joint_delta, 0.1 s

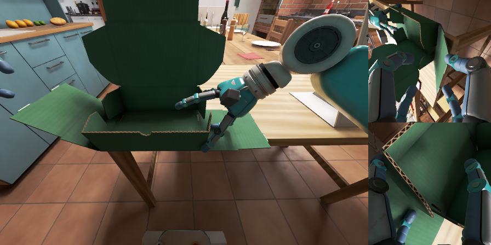R joints 23 22 -31 112 54 -79 49, 391 -45 806, 12 65 -75, 99 -2 14, 126, tips 0 -81 120, 72 0 124, 0 93 111, -41 0 119. L joints -10 69 7 123 108 -62 -14, 343 319 913, 27 -73 -62, -75 25 -62, 66, tips 0 39 123, 40 0 123, 0 -40 123, -40 0 123. Torso joints 415. Base. Head 0 43. Camera 159 0 1012, 73 0 -68, 0 -100 0

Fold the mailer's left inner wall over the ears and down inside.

R498499498495498504496500t500504502i500500500m500498502r494500501 L415410533452552496366501i501500500m500500500r500500500 B500500500 E500500
